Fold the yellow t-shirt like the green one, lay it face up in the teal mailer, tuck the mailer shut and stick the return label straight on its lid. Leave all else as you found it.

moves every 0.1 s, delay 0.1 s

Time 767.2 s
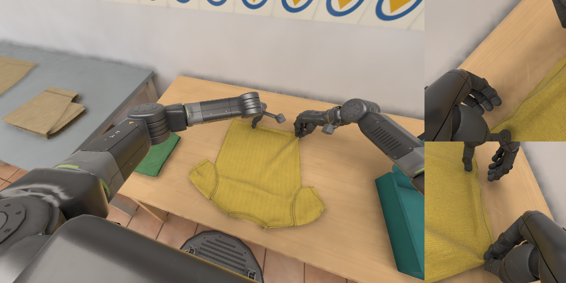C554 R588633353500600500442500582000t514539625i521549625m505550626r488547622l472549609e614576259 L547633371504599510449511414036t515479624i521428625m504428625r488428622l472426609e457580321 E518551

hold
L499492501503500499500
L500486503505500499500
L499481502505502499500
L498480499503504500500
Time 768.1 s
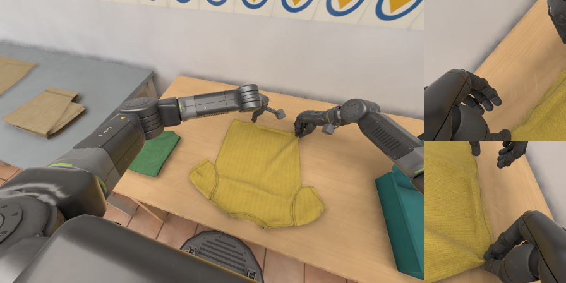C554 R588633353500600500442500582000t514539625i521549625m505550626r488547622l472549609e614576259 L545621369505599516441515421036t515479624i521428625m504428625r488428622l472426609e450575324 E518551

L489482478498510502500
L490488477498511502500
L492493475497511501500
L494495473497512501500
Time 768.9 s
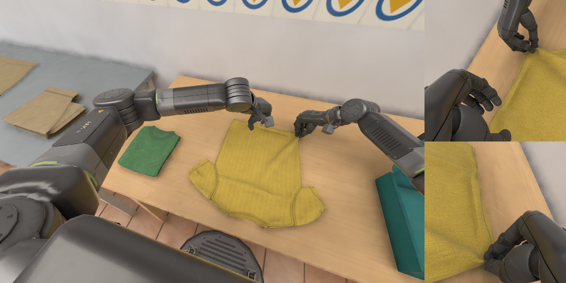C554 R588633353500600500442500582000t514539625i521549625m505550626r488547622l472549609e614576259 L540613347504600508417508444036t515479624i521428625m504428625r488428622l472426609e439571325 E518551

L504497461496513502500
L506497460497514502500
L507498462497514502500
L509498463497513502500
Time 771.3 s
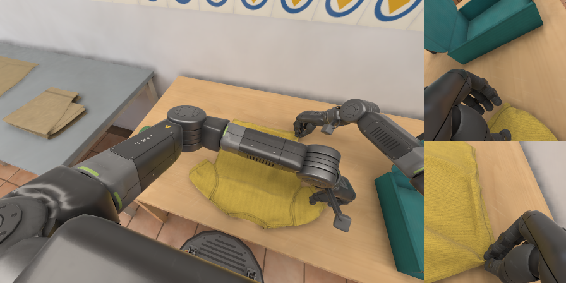C553 R588633354500600500442500582000t514539625i521549625m505550626r488547622l472549609e613576259 L580625281500600500400500500036t515479624i521428625m504428625r488428622l472426609e484578313 E518551

L506505495500501500500
hold
hold
hold
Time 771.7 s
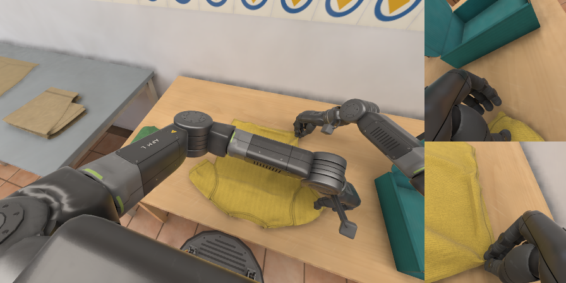C553 R588633354500600500442500582000t514539625i521549625m505550626r488547622l472549609e613576259 L583627280500600500400500501036t515479624i521428625m504428625r488428622l472426609e486579312 E518551

hold
L499501499500503500500
L498504499500506499500
L497506499500508499500
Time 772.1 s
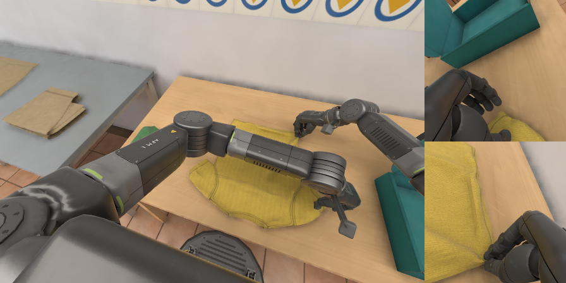C553 R588633354500600500442500582000t514539625i521549625m505550626r488547622l472549609e613576259 L583627280500600500400500504036t515479624i521428625m504428625r488428622l472426609e486579312 E518551

L497507499500510500500
L497507499500511500500
L497508499500511500500
L497509499500511500500
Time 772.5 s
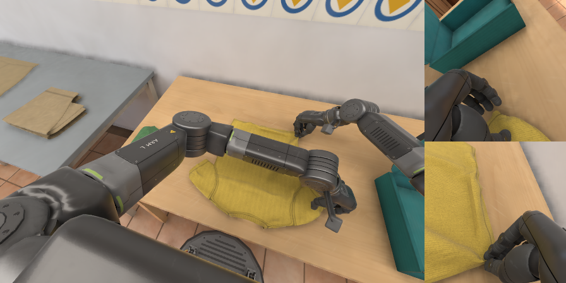C553 R588633354500600500442500582000t514539625i521549625m505550626r488547622l472549609e613576259 L582631279500600500402500518036t515479624i521428625m504428625r488428622l472426609e485580313 E518551

L497508499500511500500
L497506499500509499500
L497504499500507499500
L498502499500504500500
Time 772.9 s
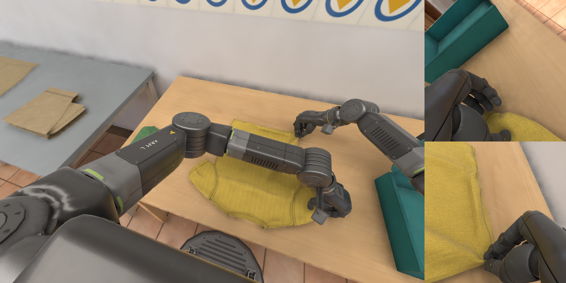C553 R588633354500600500442500582000t514539625i521549625m505550626r488547622l472549609e613576259 L581634279501600500405501532036t515479624i521428625m504428625r488428622l472426609e484581312 E518551

hold
hold
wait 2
L499499499
L499501499
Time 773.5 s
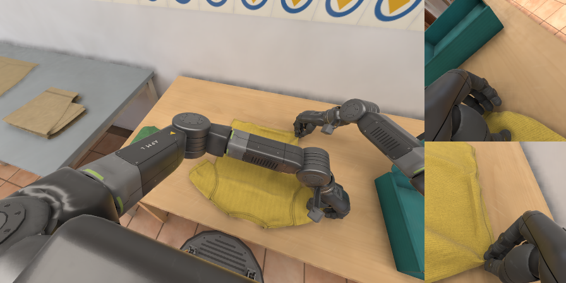C553 R588633354500600500442500582000t514539625i521549625m505550626r488547622l472549609e613576259 L581635279500600500406500535036t515479624i521428625m504428625r488428622l472426609e485581312 E518551

L499502499
L499502500
L499501500
L499501499
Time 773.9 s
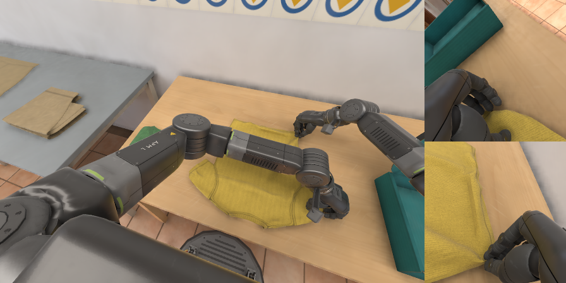C553 R588633354500600500442500582000t514539625i521549625m505550626r488547622l472549609e613576259 L581636279500600500406500535036t515479624i521428625m504428625r488428622l472426609e485581312 E518551

L499502499
Lt500497500i500501500r500504500l500504500
L498501500t500493500i500504500m500502500r500505500l500505500
Lt500491499
Li500503499m500502500r500503500l500503500
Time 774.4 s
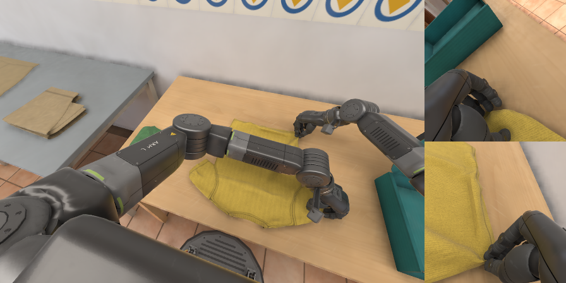C553 R588633354500600500442500582000t514539625i521549625m505550626r488547622l472549609e613576259 L581636279500600500406500535029t515475624i521431625m504429625r488432621l472430609e485581312 E518551

Lt500496500i500502500m500502500r500504500l500504500
Lt501500500
Lt500501500
Lm500501500r500502500l500502500
Lt500501501
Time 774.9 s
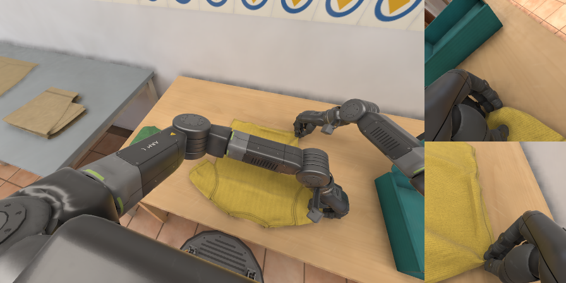C553 R588633354500600500442500582000t514539625i521549625m505550626r488547622l472549609e613576259 L581636279500600500406500535025t515472623i521433625m504432625r488437622l472435609e485582312 E518551

Lt500502501
hold
Lm500501500r500501500l500501500
Lt500499500i500501500
L498501500t501490498i500506499m500504500
L497501500t502479493i500512496m500506498
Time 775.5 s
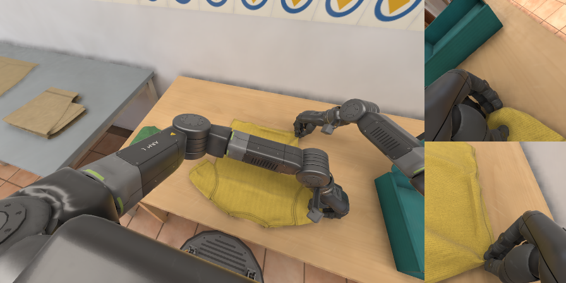C553 R588633354500600500442500582000t514539625i521549625m505550626r488547622l472549609e613576259 L581636279500600500406500535024t515472624i521434625m504433625r488438622l472436609e485582312 E518551

L496501500t503472489i499515495m500509497r500501500l500501500
L496500500i499511496r500502500l500502500
L496500501t502486494m500505499r500503500l500503500
L496500501t502487495i500511497m500504499
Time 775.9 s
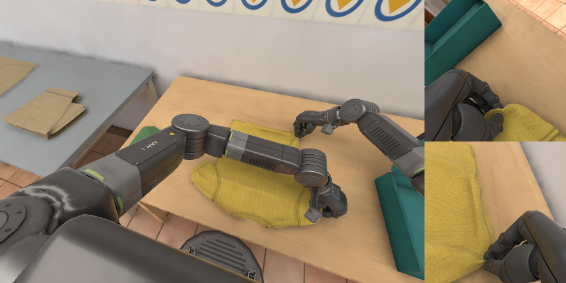C554 R588633354500600500442500582000t514539625i521549625m505550626r488547622l472549609e613576259 L580636279500600500406500535000t516455619i520441623m504441623r488440621l472438609e483582312 E518551

L496501501t502486494i500512496m500505499r500503500l501503500
L496501500t502485494i500513496r500503500
L496502500i499514495m501506499r500503500l500503500
L495502501t502485493
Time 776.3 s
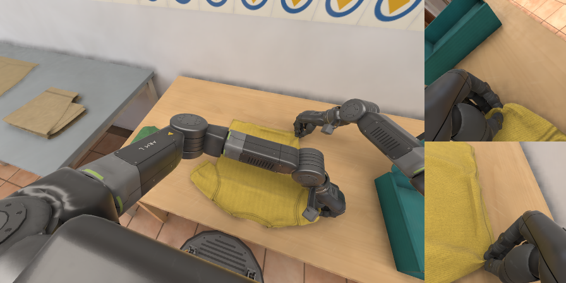C553 R588633354500600500442500582000t514539625i521549625m505550626r488547622l472549609e613576259 L580636280501600500406501535000t516454620i521441624m504442623r488443622l473441609e482582313 E518551

L495502501t502484492i499516494m501506498r500502500l500502500
L495502501r500502500l500502500
L495502501m500507498
L495502501t502483492
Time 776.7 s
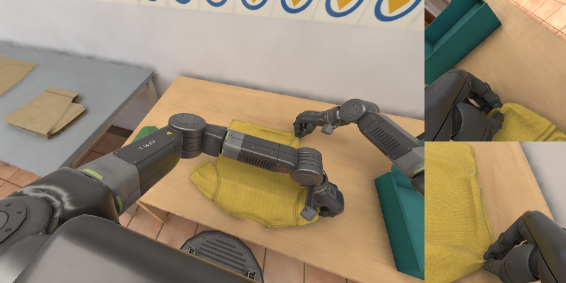C553 R588633354500600500442500582000t514539625i521549625m505550626r488547622l472549609e613576259 L579636280501600500406501535000t516454620i522441625m505442624r488446622l472444609e481582313 E518551

Li498516494r500501500
Ll500501500
L497502501t502482491i499517494m500507497r500501500
Lr500501500
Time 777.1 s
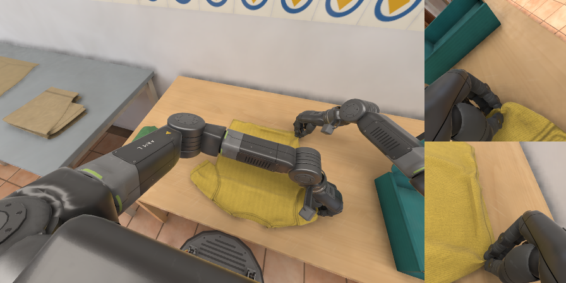C553 R588633354500600500442500582000t514539625i521549625m505550626r488547622l472549609e613576259 L578636280501600500406501535000t516455620i521442625m504443624r488447622l472445609e481582314 E518551

Lt503481491l500501500
L498501500i498517493m501507497r500501500
Lr500501500
Lt502480490l500501500
Li498518493r500501500
hold
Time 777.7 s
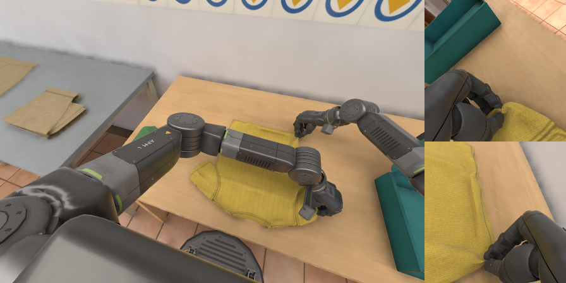C553 R588633354500600500442500582000t514539625i521549625m505550626r488547622l472549609e613576259 L578636280501600500406501535000t516455621i521442626m504444624r488448622l472447609e481582314 E518551

L498501500m500508497
R499496499 L498496500501500500500
R499494500499499500500 L497491500502500500500r500501500
R498492500 L497485500503499500500t503479490i499518493l501501500
R497491500499498500500 L496483500503499499500
R497491500499498500500 L494482500503499499500
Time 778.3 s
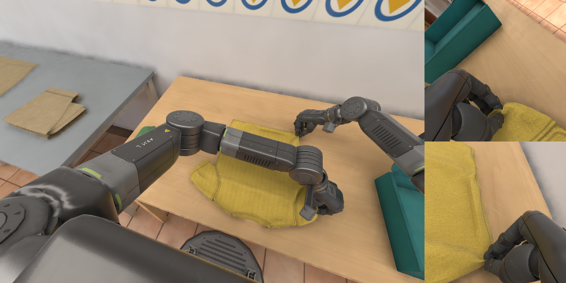C554 R587631354500600499441501581000t514539625i521549625m505550626r488547622l472549609e613575260 L577632281501600503406500534000t516455621i520442626m504445625r488449622l472447609e480579315 E518551

R497491501499498501500 L493482500503499499500i500519492m501508496r500501500
R496491500499498501500 L491482501504499500500t503478489
R496491501499498500500 L489482502504499499500
R494492501498497500500 L486483503505499498500l500501500
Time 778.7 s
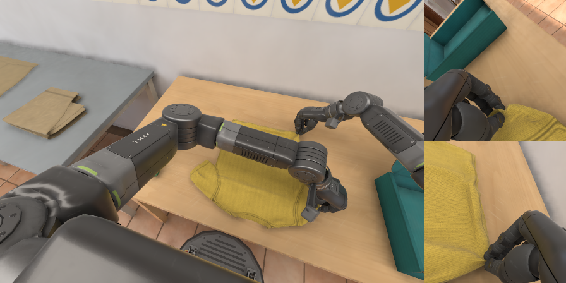C554 R587628354499600498439501579000t514539625i521549625m505550626r488547622l472549609e613574261 L574625281502600508405499533000t517455622i523442626m504445625r488450622l473448609e478576318 E518551

R492493502497497501500 L482484504507499497500
R489493504496496502500 L476486505509498497500m500509496
R487493504496496502500 L471487506509498497500
R486494504496496501500 L469489508510498497500
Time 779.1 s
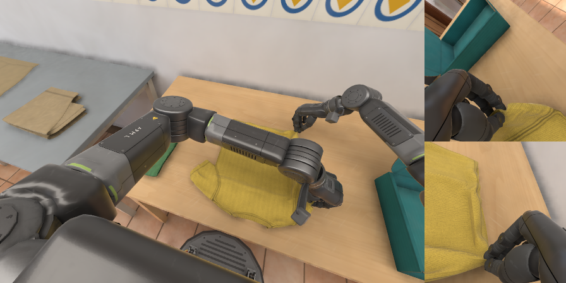C554 R583626355497600493435504576000t514539625i521549625m505550626r488547622l472549609e609572266 L566619284506598518405500530000t517454622i523442626m504445625r488450622l473449609e470573321 E518551

R486495504496496501500 L469493508510499497500e475493509
R487498505496496502500 L469498507510499497500
R487501504496496502500 L470502507509500497500
R487503504497495502500 L471506507509500497500
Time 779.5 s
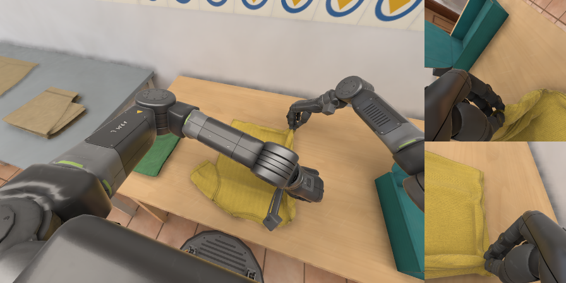C554 R578624357495599487430506572000t514539625i521549625m505550626r488547622l472549609e603571272 L554617288510594532404501529000t517454622i523442626m504446625r488450622l473449609e460572324 E518551

R487503504497495502500 L472509507510500498500
R489504503497496502500 L474511506509500498500
R490504502497497501500 L478511505508500497500
R492504502497497501500 L482511504507500498500
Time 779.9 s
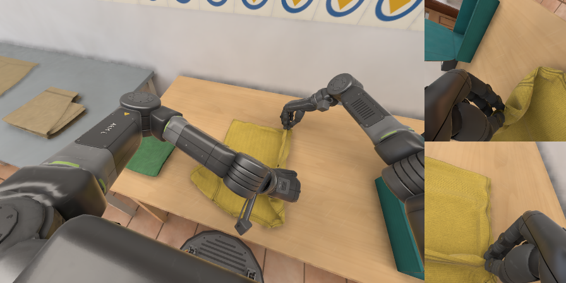C554 R574626358494598482426507567000t514539625i521549625m505550626r488547622l472549609e597571276 L545620291514589543404501529000t517454622i523442626m504446625r488450622l473449609e452574324 E518551

R493504502498497501500 L485511503506500499500
R495505501498498501500 L487511503504500499500
R495505500498498501500 L489512502504500499500
R496504501 L491512502504500499500
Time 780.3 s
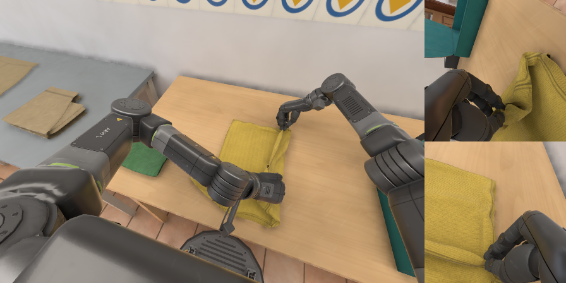C554 R571629359493597478423509564000t514539625i521548625m505551626r488547622l472549609e589570281 L538625293516585550404501529000t517454622i523442626m504445625r487450622l473449609e443579322 E518551

R497504500499499500500 L492511500503500499500e491506497
R498504500499499500500 L494510500503500499500e493505497
R497503499499498501500 L496509500e494505497
R498501499 L498505500501500499500e496504498
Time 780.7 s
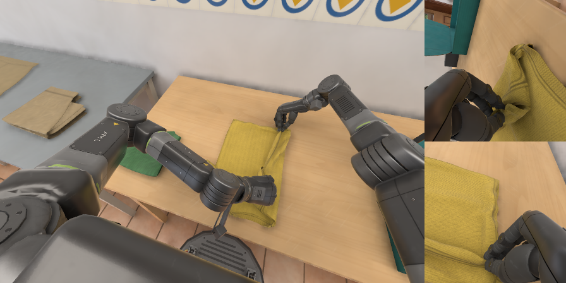C554 R570631360492597476422509562000t514539625i521548625m505551626r488547622l472549609e584570284 L535630294517582554404501529000t517454622i523442626m504445625r487450622l473449609e441581321 E518551

hold
hold
L500499499
hold
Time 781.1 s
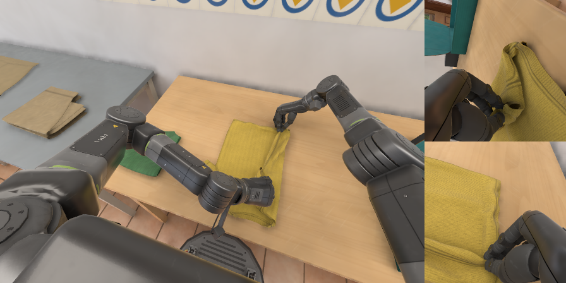C554 R570631360492597476421509561000t514539625i521548625m505551626r488547622l472549609e581569285 L535631294518582555404502529000t517454622i523442626m504445625r487450622l473449609e440582321 E518551

hold
R500499498
hold
hold
hold
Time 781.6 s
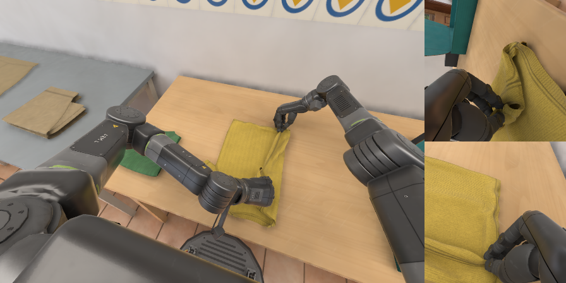C554 R570631360492597476422509561000t514539625i521548625m505551626r488547622l472549609e582569285 L535631294518582555404502529000t517454622i523442626m504445625r487450622l473449609e440582321 E518551

R497499499502500499500
R494499499504500499500
R492499499505500498500
R491499500506500498500
